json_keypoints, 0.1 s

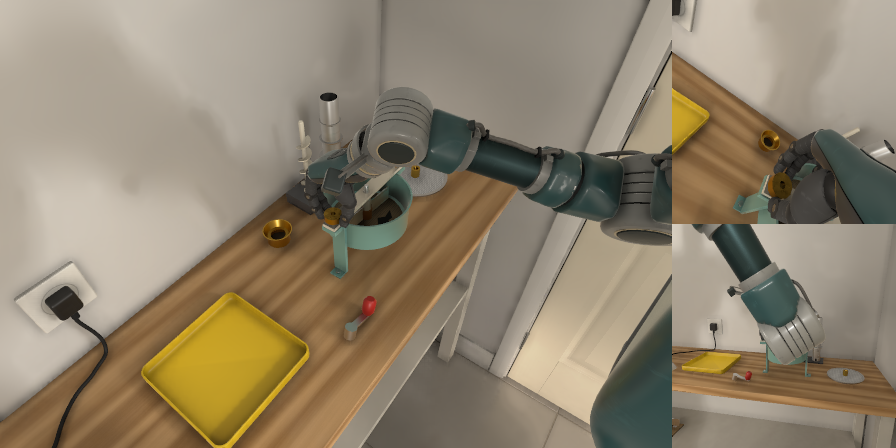R 505 -106 155, 1 0 -100, 100 10 1, 24, tips 13 27 125, 24 66 126, 6 66 126, -10 40 66, -21 39 59. Base. Camera 122 220 640, 53 -46 -71, -69 -73 -4
{"arm": {"points": [504.1, -106.3, 274.6, 482.7, -108.5, 154.5, 526.7, -104.3, 154.7], "thumb": [13.4, 26.8, 125.0], "index": [23.8, 65.9, 125.6], "middle": [6.3, 65.9, 125.7], "ring": [-9.9, 40.3, 66.1], "little": [-20.9, 38.9, 59.2]}, "base": [0.0, 0.0, 0.000]}

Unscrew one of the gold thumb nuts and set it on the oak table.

{"arm": {"points": [504.0, -107.4, 275.7, 492.2, -108.8, 155.5, 518.9, -106.6, 155.8], "thumb": [17.0, 42.0, 120.5], "index": [22.9, 60.3, 124.0], "middle": [6.3, 60.3, 123.1], "ring": [-9.9, 40.3, 63.1], "little": [-21.0, 38.9, 57.1]}, "base": [-0.2, -0.1, 0.000]}
